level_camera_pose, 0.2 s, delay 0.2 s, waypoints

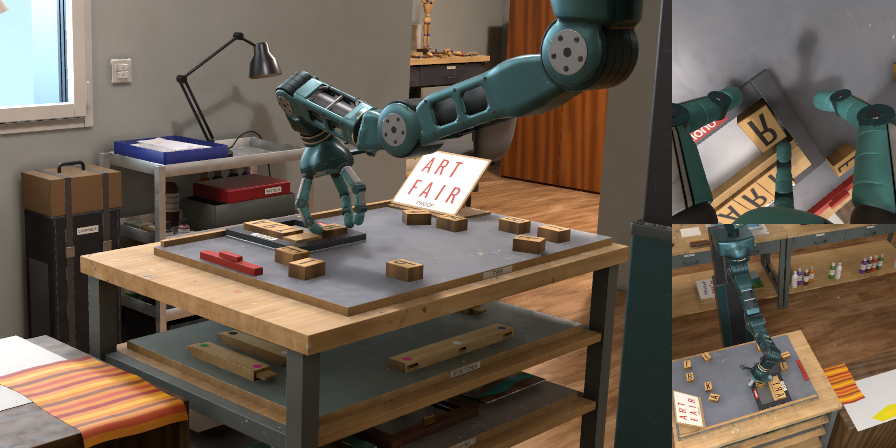R 20 431 1966, 25 93 -27, -29 -20 -94, 77, tips 0 -55 149, 37 21 152, -38 22 152. Base. Camera 1347, 1 22 98, 100 -3 0
R505608742525593473471480406077t500500500i500500500m500500500 B500500500

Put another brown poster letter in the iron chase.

R505608742525593473471480406059t500513504i499500500m503499503
